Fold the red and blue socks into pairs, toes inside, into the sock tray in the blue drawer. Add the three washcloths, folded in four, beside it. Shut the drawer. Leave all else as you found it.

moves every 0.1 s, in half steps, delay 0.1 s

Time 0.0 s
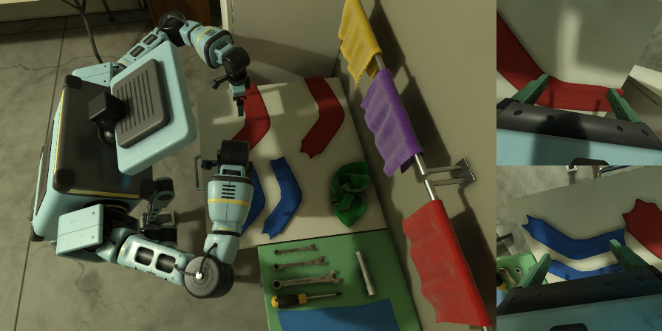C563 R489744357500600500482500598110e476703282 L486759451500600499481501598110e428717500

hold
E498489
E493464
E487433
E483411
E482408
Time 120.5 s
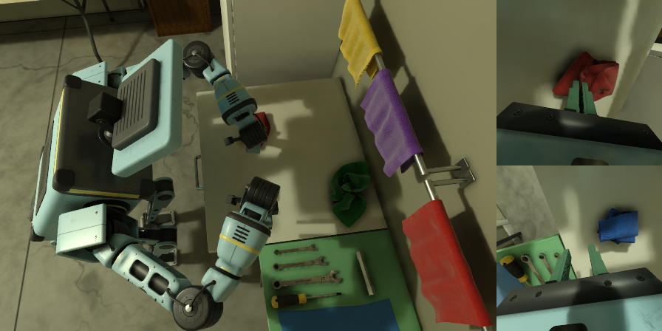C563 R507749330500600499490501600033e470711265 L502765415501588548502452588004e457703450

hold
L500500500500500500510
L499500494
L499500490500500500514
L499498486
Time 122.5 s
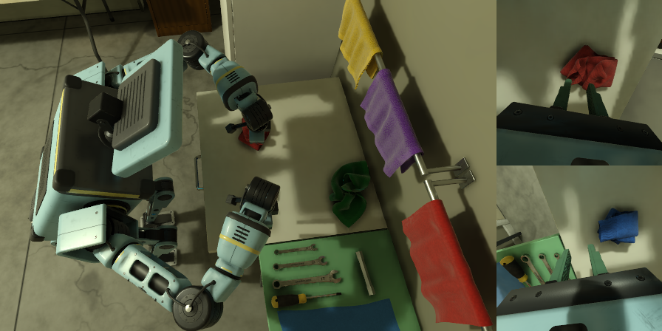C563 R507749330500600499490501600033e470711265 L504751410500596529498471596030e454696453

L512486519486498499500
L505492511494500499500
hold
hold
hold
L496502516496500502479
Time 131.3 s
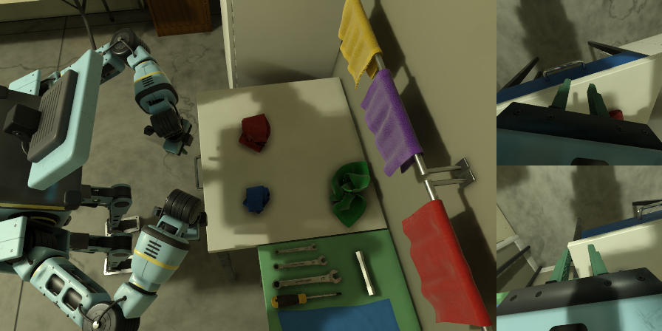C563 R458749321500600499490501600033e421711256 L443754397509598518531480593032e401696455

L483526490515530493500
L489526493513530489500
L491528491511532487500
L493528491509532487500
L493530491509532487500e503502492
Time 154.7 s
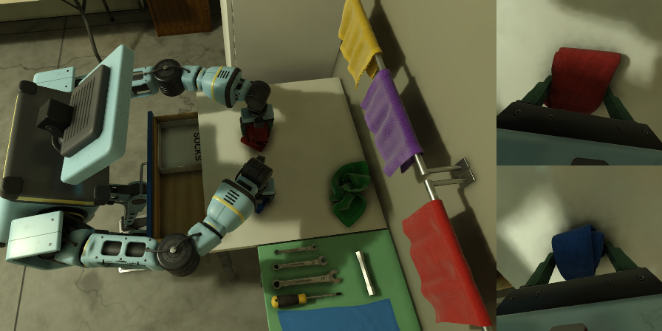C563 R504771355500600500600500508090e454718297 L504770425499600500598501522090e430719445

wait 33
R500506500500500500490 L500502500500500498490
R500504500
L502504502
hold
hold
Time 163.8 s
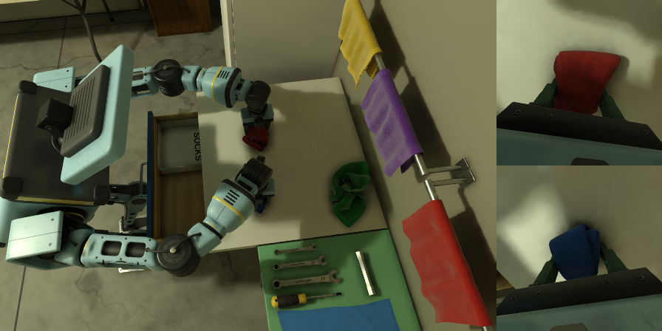C563 R504771355500600500600500508070e454718297 L504770425499600500598501522061e430719445

hold
L502504500
R502504500500500500490 L502504500500500500490
L502502500500500500490
L502504500500500500503
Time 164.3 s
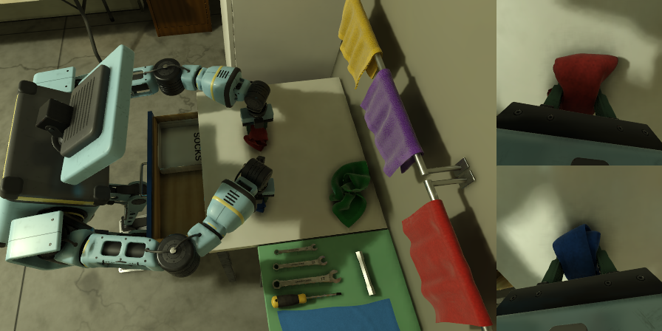C563 R504771355500600500600500508050e454718296 L504770425500600500598500522048e429719446

hold
R502504500500500500490 L502504500500500500490
R502504500500500500490 L500502500500500500490
R500504500 L500504500500500500490
hold
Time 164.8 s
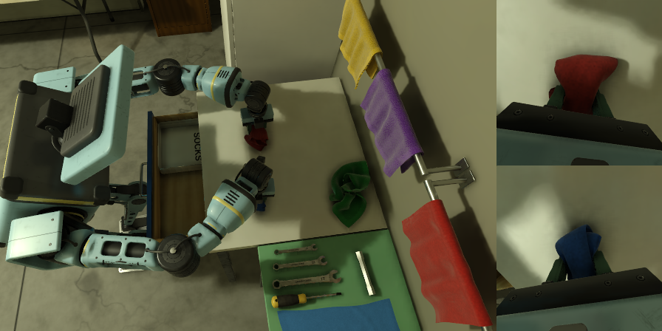C563 R504771355500600500600500508040e454718296 L504770425500600500598500522041e429719445

R500504500498500500494 L502502500502500500492
hold
R500504500500500500500 L502504500
hold
R500502500500500500494 L500504500500500500494
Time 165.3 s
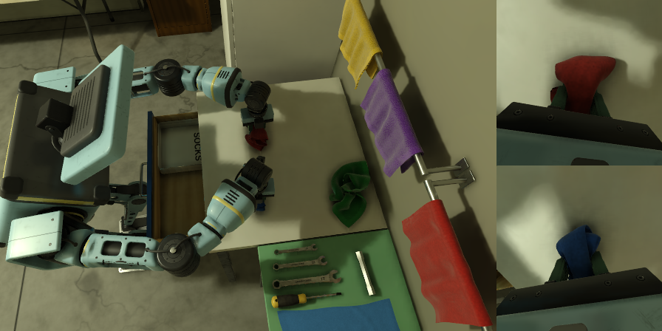C563 R504771355500600500600500508034e454718296 L504770425500600500598500522034e430719445

hold
R502504500 L502504502
hold
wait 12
R502504500500500500490 L502502500500500500490
R502504500500500500490 L502502500500500500490
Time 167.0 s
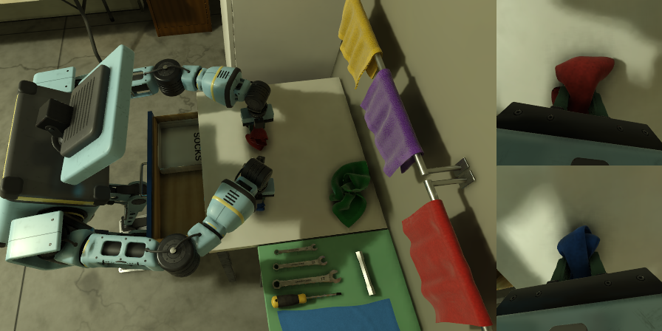C563 R504771355500600500600500508029e454718296 L504770425500600500598500522029e430719445

R502504500500500500490 L500504500
L500504500
R500504500500500500505
hold
hold
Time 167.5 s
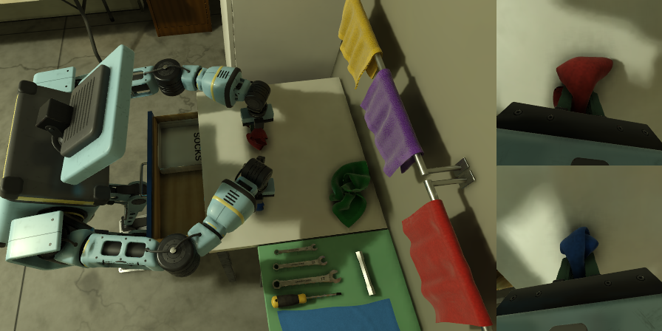C563 R504771355500600500600500508019e454718296 L504770425500600500598500522021e430719445

R500500500 L500500500
hold
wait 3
R502496500 L502496500
R500490500 L500490500
R500482500 L500484500
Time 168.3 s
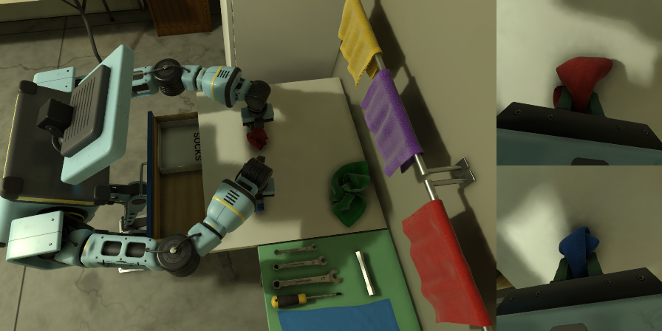C563 R504770355500600500600500508023e454718296 L504770425500600500598500522021e430719445

R498476500 L498478500
R498474500 L498474500
R498476500 L498476500
R498476500 L494478499
R496476500 L492478501
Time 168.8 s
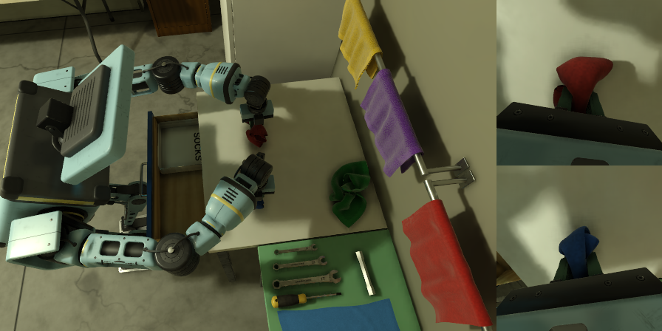C563 R504764355500600500600500508023e453715296 L503764425500600500598500522021e429716445

R492478499 L488478501
R488478499 L486478499
R486478499 L484480498
R486480497 L482482500
R488484497 L484486500
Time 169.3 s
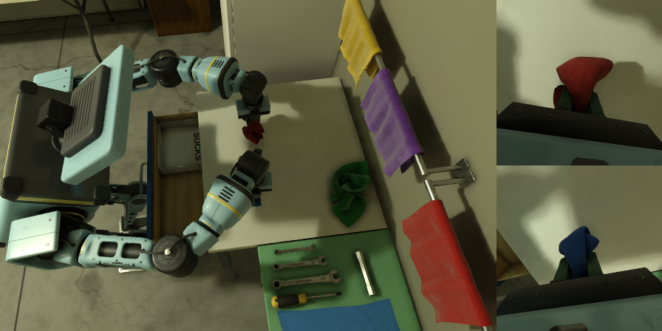C563 R501758355500600500600500508023e453712295 L500758425500600500598500522021e428713450

R490490497 L488490501
R496496500 L494494499
L498498500
hold
hold
hold
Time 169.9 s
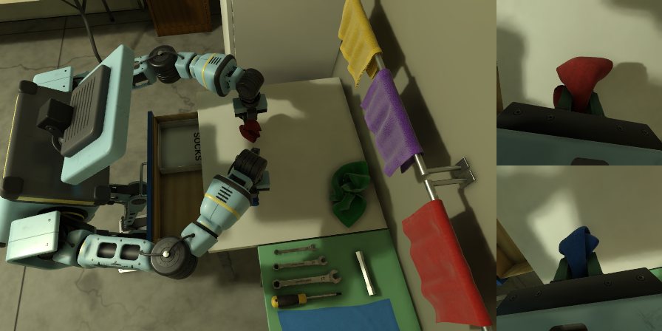C563 R499756354500600500600500508023e453711294 L498756425500600500598500522021e427712453

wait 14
R496498500500498500500 L483498504500494500500
R492498499500494500500 L465498507500486500500
R488496501500490500500 L446498513500478500500e471490566
R486498501500488500500 L434498514500472500500e465492573
R484498500500488500500 L428496515500468500500e461496573
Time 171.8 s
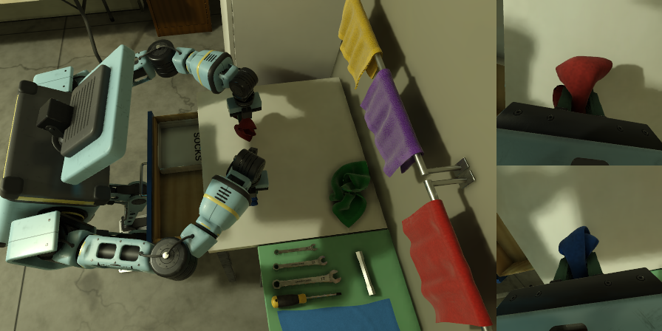C563 R498756354500600500599500512023e452711293 L491756426500600500595500531021e423712462

R482498500500488500500 L428498513500468500500e464500563
R482496500500486500500 L430496513500468500500e462496557
R482500500500486500500 L432500513500470500500
R484498500500488500500 L435498512498470500500
R484500502500488502500 L437500510498468502500
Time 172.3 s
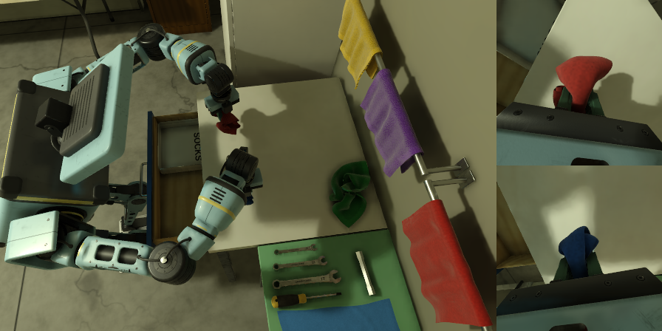C563 R493755354500600500597500524023e452710290 L472755430501600501583499556021e413711479

R484498502500486500500 L441500510500468502500
R482498502500486500500 L441500510500468500500
R482498500500486500500 L443500508500470500500e467494533
R482500502500484500500 L443500506500468500500e467492529
R482500502500482500500 L443502506500468502500e471498527
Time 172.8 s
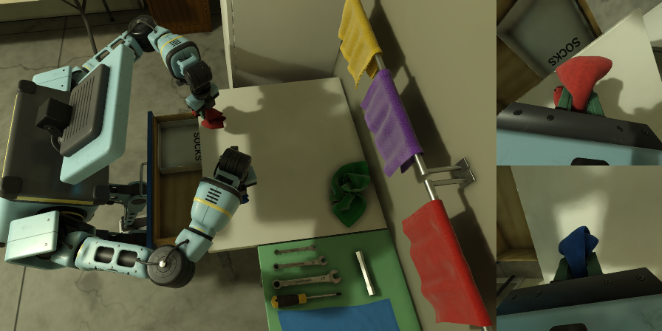C563 R489755355500600500593500536023e452710288 L456756433501600500563500578020e404711489

R482498504500480500500 L443504506500468502500e467502527
R480500504500480502500 L443508506500468500500e467502525
R482502504500482502500 L443508504500468500500e468498523
R482500504500482500500 L445510505500468500500
R480500504500480500500 L447512503500468500500
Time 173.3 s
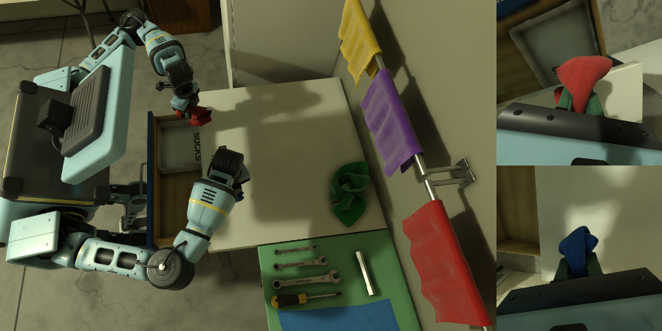C563 R484755356500600500586500551023e451711287 L441757434500600500537500593020e395711496

R480500504500480500500 L451514503500468502500
R480500504500482500500 L457514504500468502500
R480500504500482500500 L465516505500468500500
R480500504500482500500 L470518503500470500500
R478500504500480500500 L476522502498474500500
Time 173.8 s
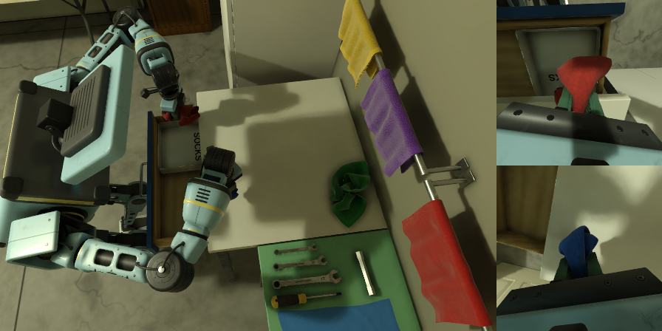C563 R478755357500600500575500566023e451711285 L428761435500600500508499600020e388712501

R478500504500478500500 L482526502498480500500
R476500504500478502500 L486536503500486500500
R474500503500478502500 L488546501500490500500
R474500503500478500500 L490552499500492500500e495520506
R476500504500478500500 L492554501500492500500e498518502
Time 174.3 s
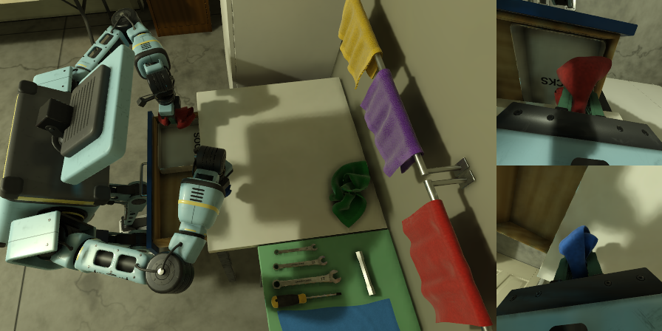C563 R472755358500600500561500579023e451711284 L424769436500600500491500600020e385716503

R482500502500480500500e498494498 L496552500500494500500e500518502
R486500503500482500500 L498548500500496500500
R488498503500484500500 L500544500
R490500503500484500500 L502542500
R492500503500486500500 L504540500
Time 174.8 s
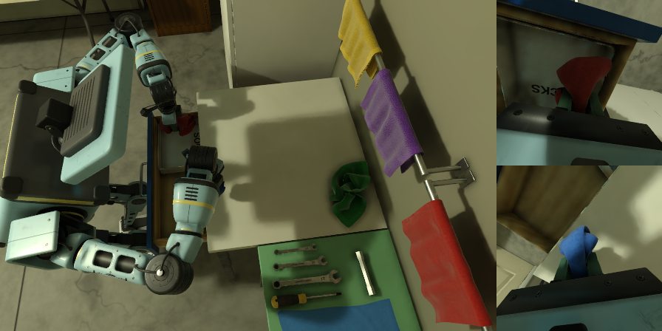C563 R467755359500600500546500589023e451711284 L422783436500600500486500599020e385722503

R492500503500488500500 L506538501
R492500503500488500500 L506534501
R494500503500490500500 L506530501
R494500503500490500500 L508526501
R496500504500492500500 L510524501
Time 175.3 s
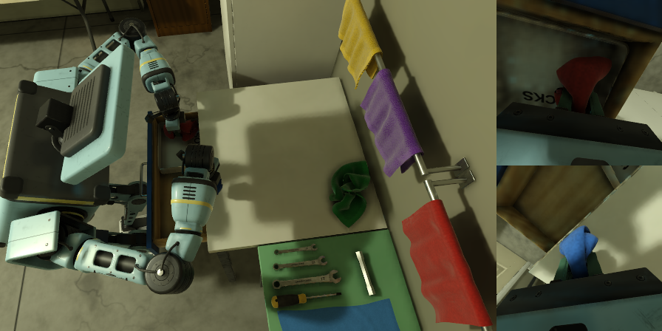C563 R465755360500600500535500594023e451711284 L424793436500600500486500599020e386727502

R496500504500494500500 L510518501
R498500502500496502500 L508510501
L504504500
hold
hold
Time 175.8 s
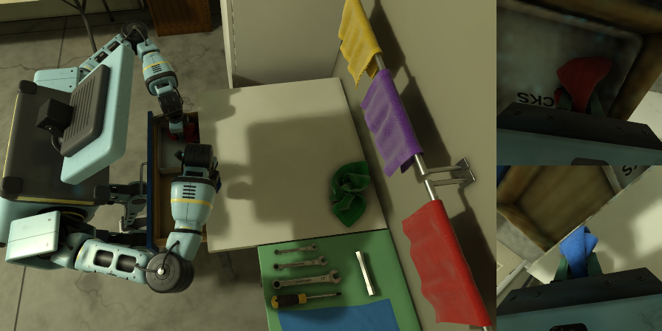C563 R464755360500600500530500595023e451711285 L426797437500600500486500599020e387729502

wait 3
L500502500
L500504500
L500508500
L502510502e500498502
L502512502e502498500
L502510502
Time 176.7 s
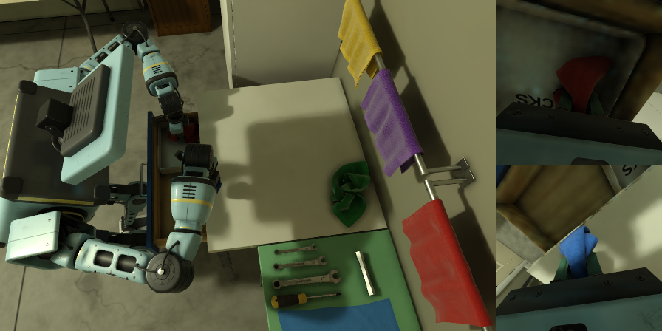C563 R464755360500600500531500595023e451711285 L426799437500600500486500599020e387729502

L500512500
L500498500
hold
hold
hold
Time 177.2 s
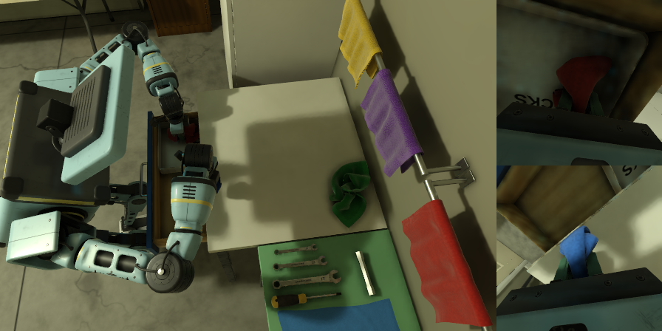C563 R464755360500600500531500595023e451712285 L426799437500600500486500599020e388729502

hold
hold
L500500500500500500512
L500498500500500500525
hold
L500498500
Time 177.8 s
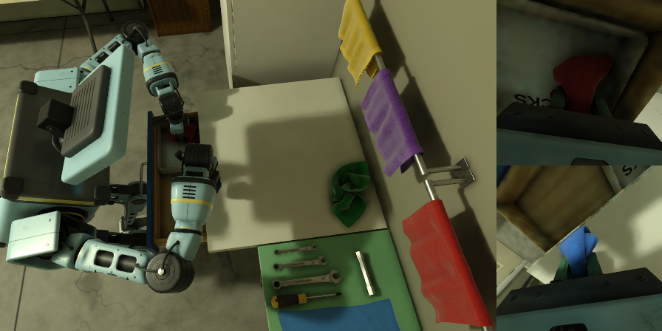C563 R464755360500600500531500595023e451712285 L426799437500600500486500599044e388729502

hold
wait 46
L500500500500500500513
hold
hold
hold
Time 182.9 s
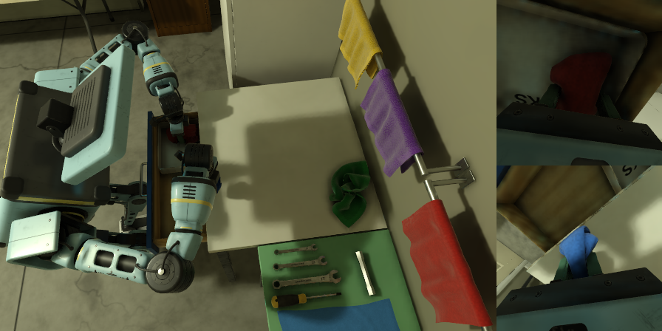C563 R464755360500600500531500595023e451712285 L426799437500600500486500599058e388729502

hold
hold
hold
hold
hold
hold
hold
hold
hold
hold
hold
hold
hold
hold
hold
hold
hold
hold
hold
hold
hold
hold
hold
hold
hold
hold
hold
hold
hold
hold
hold
hold
hold
hold
hold
hold
hold
hold
hold
hold
hold
hold
hold
hold
hold
hold
L500500500500500500508
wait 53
L500494500
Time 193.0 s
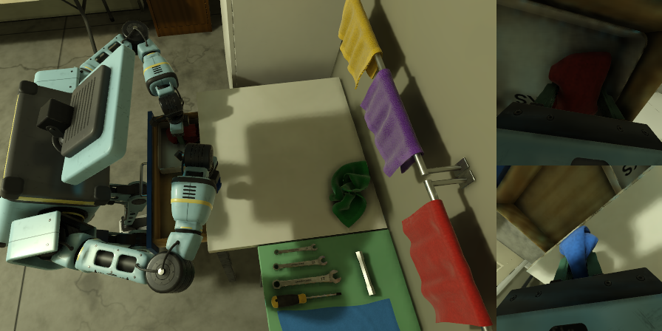C563 R464755360500600500531500595023e451712285 L426799437500600500486500599066e388729502

L500486500
L500474500
L500464502
L500458502
L498454502
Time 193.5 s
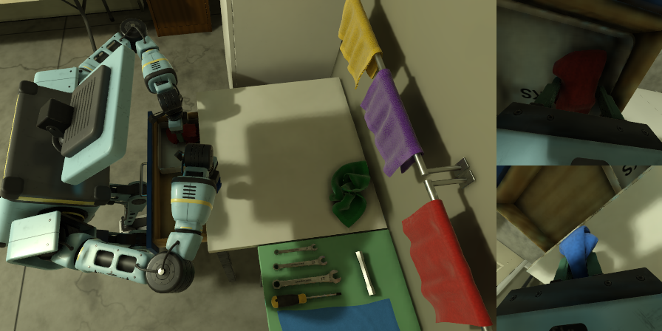C563 R464755360500600500531500595023e451712285 L426792437500600500486500599066e387727502

R496502504500496500500 L500448504
R491502507500492500500 L499444510
R480502516500488500500 L498436518e479468510
R471504525500486500500 L497430526e473468511
R465504533500486500500 L497432530e469472513
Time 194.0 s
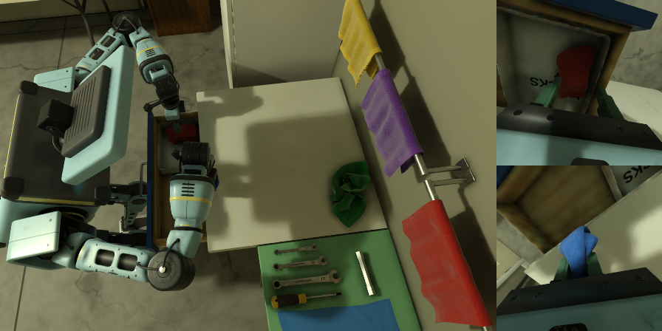C563 R461756363499600500524500597023e451712286 L426777440501600500486500599066e384720504

R462506536500486500500 L497442532500498502484
R462508538500486500500 L497456534
R464508539500486500500 L497470534
R462506542500486500500 L499476534
R461508546500484500500 L501478534
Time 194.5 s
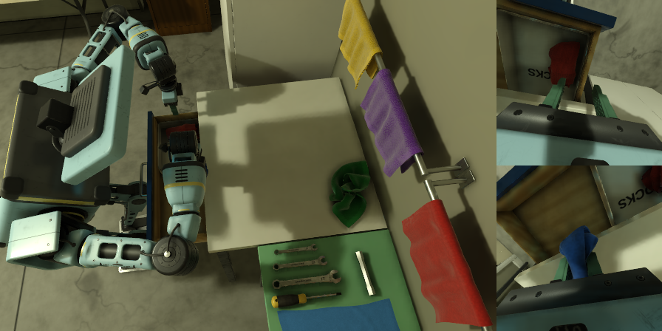C563 R452757372500600500513500599022e453712295 L425765448500600500486500599050e376716507

R459510550500484500500 L502480536
R457510552502486500500 L502484538
R454512556502486500500 L502488540
R456512558500484500500 L502490538
R463510551500488500500e495498554 L503494532
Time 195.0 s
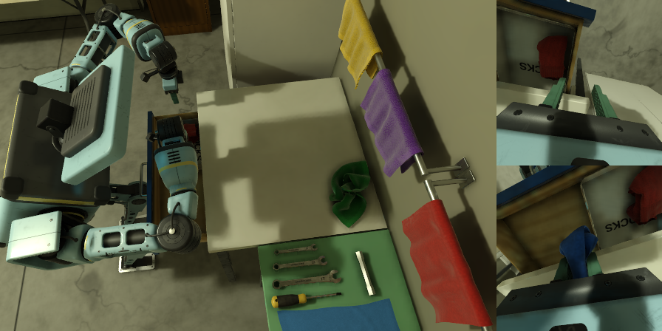C563 R439760387500600500497500600022e454713309 L425760459500600500486500599050e369716509

R474508536500492500500e494496540 L502498522
R486504517e496496522 L501500512
hold
hold
hold
hold
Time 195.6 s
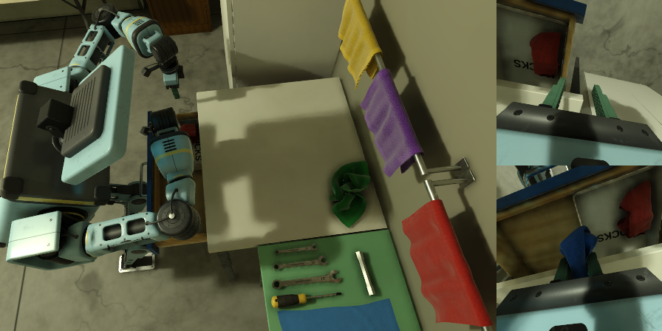C563 R435762393500600500492500600022e452712318 L426759463500600500485500599050e365717510

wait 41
R500500502
R495506512500498500500
R492512523500496500500
R487522535500496500500 L500500500
R484528543500496500500
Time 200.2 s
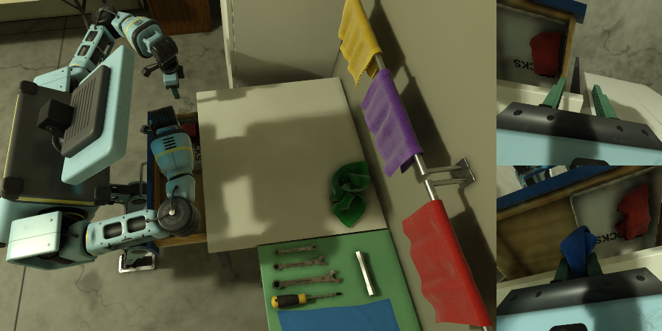C563 R434763396500600500491500600022e452713321 L426759463500600500485500599050e366717510

R484532545500494500500
R484534539502494498500
R489536531502494498500
R492538523500496500500
R496540518
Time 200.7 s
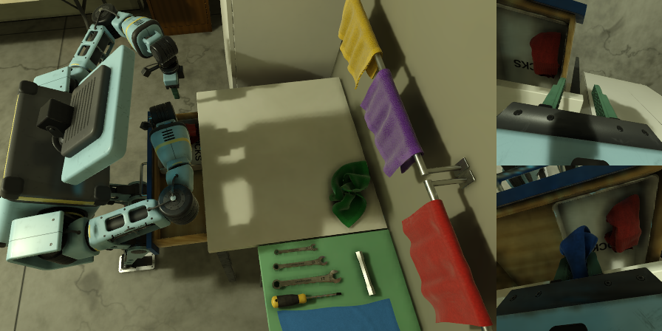C563 R430773406500600500486500599022e450718331 L426759463500600500485500599050e366717510

R496544516
R497546512
R497548510
R499546506
R500542504
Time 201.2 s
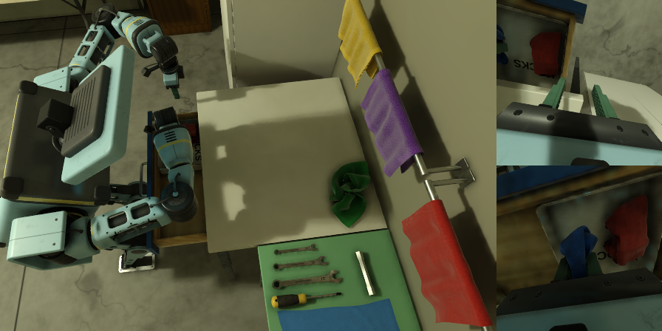C563 R429785410500600500486500599022e449724335 L426759463500600500485500599050e366717510

R500538502
R500534502
R502532500
R502528500
R502520500
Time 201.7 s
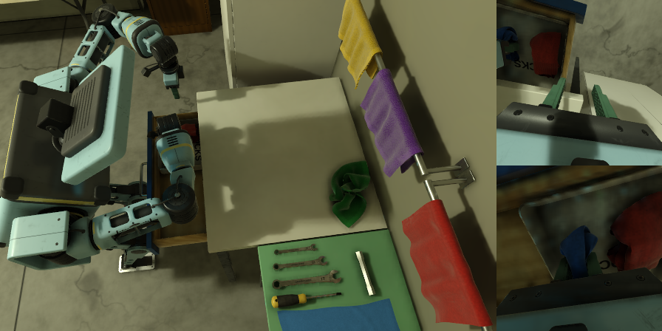C563 R429794410500600500486500599022e448730336 L426759463500600500485500599050e366717510

R502512500
R500506500
R500502500
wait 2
R500500500
R500502500
R500506500
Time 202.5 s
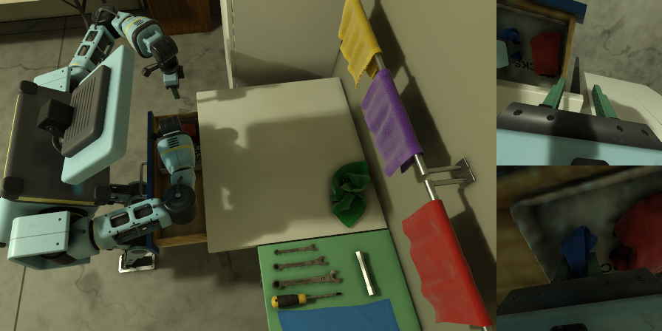C563 R430797410500600500486500599022e448732336 L426759463500600500485500599050e366717510

R500510500
R500510500
R500510500
R502512500
R502512500
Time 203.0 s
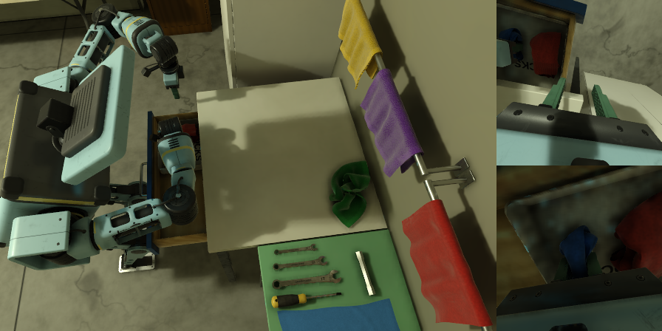C563 R430799410500600500486500599022e448733336 L426759463500600500485500599050e366717510

R500510500
R500500500
hold
hold
hold
